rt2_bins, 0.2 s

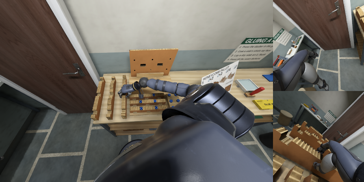R 478 -200 80, 18 22 -96, 55 79 29, 27, tips 14 26 124, 24 68 125, 6 68 125, -10 43 56, -22 42 51. L 380 420 257, 0 0 -100, -100 0 0, 96, tips 15 12 123, 21 -106 124, 4 -106 125, -13 -107 122, -28 -104 102. Base. Head -38 55. Camera 107 -44 724, 45 -35 -82, -61 -79 0

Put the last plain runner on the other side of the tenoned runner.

0 128 127 122 133 125 127 223 128 128 128 128 128 128 128 128 128 128 128 128 128 128 128 128 128 128 128 128 128 0 128 128 128 128 128 128 128 128 128 128 128 128 128 128 128 128 128 128 128 128
